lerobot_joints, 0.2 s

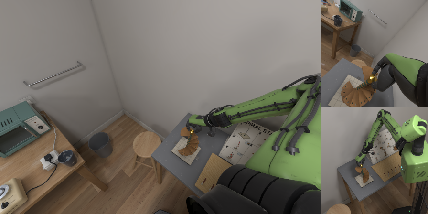R joints -52 100 109 -8 86, 397 -394 241, 1 0 -100, 95 31 1, 7, tips 7 32 124, 20 64 125, 7 45 69, -11 42 62. Torso joints 903. Base. Head -29 46. Camera 122 -39 859, 61 -33 -72, -48 -88 0
{"j1.pos": -51.7, "j2.pos": 100.4, "j3.pos": 109.0, "j4.pos": -8.1, "j5.pos": 85.8, "grip.pos": 8, "thumb_x.pos": 7.5, "thumb_y.pos": 32.2, "thumb_z.pos": 123.7, "index_x.pos": 19.7, "index_y.pos": 64.2, "index_z.pos": 125.5, "middle_x.pos": 6.7, "middle_y.pos": 45.0, "middle_z.pos": 69.2, "ring_x.pos": -10.7, "ring_y.pos": 41.8, "ring_z.pos": 61.7, "t1.pos": 902.8, "forward.pos": 0.0, "left.pos": 0.0, "turn_left.pos": 0.0, "pan.pos": -28.6, "tilt.pos": 45.9}

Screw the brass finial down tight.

{"j1.pos": -51.7, "j2.pos": 100.4, "j3.pos": 108.9, "j4.pos": -8.0, "j5.pos": 85.9, "grip.pos": 0, "thumb_x.pos": 16.7, "thumb_y.pos": 39.3, "thumb_z.pos": 121.7, "index_x.pos": 17.8, "index_y.pos": 54.4, "index_z.pos": 122.4, "middle_x.pos": 6.7, "middle_y.pos": 45.0, "middle_z.pos": 68.8, "ring_x.pos": -10.7, "ring_y.pos": 41.8, "ring_z.pos": 61.8, "t1.pos": 902.8, "forward.pos": 0.0, "left.pos": 0.0, "turn_left.pos": 0.0, "pan.pos": -28.5, "tilt.pos": 45.9}
